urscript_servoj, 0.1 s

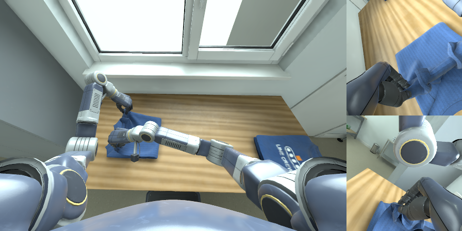R joints -13 35 -62 80 49 -37 -19, 307 289 946, 0 41 -91, 7 91 41, 0, tips 13 39 125, 21 51 126, 1 51 125, -13 47 122, -28 49 109. L joints 37 48 -37 66 50 -105 -85, 517 294 945, 0 26 -97, -2 97 26, 1, tips 16 -36 125, 21 -53 126, 1 -51 125, -12 -47 122, -28 -49 109. Torso joints 669. Base. Head 0 56. Camera 105 2 1518, 56 0 -83, 0 -100 0
servoj([-0.2301, 0.6038, -1.0891, 1.3937, 0.8554, -0.6486, -0.3354]) # right
rq_move(255) # right
set_thumb([0.013, 0.039, 0.125]) # right
set_index([0.021, 0.051, 0.126]) # right
set_middle([0.001, 0.051, 0.125]) # right
set_ring([-0.013, 0.047, 0.122]) # right
set_little([-0.028, 0.049, 0.109]) # right
servoj([0.6451, 0.8388, -0.6450, 1.1564, 0.8779, -1.8256, -1.4798]) # left
rq_move(253) # left
set_thumb([0.016, -0.036, 0.125]) # left
set_index([0.021, -0.053, 0.126]) # left
set_middle([0.001, -0.051, 0.125]) # left
set_ring([-0.012, -0.047, 0.122]) # left
set_little([-0.028, -0.049, 0.109]) # left
set_torso([0.669])
set_base([0.000, 0.000, 0.0000])
set_head([-0.0001, 0.9765])

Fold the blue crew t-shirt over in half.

servoj([-0.2976, 0.6157, -1.0953, 1.2516, 0.9723, -0.5002, -0.4593]) # right
rq_move(254) # right
set_thumb([0.020, 0.078, 0.104]) # right
set_index([0.019, 0.028, 0.115]) # right
set_middle([0.005, 0.041, 0.119]) # right
set_ring([-0.013, 0.048, 0.122]) # right
set_little([-0.028, 0.050, 0.109]) # right
servoj([0.6671, 0.8317, -0.6621, 1.0877, 0.8456, -1.7771, -1.5606]) # left
rq_move(255) # left
set_thumb([0.020, -0.075, 0.105]) # left
set_index([0.019, -0.029, 0.115]) # left
set_middle([0.005, -0.041, 0.120]) # left
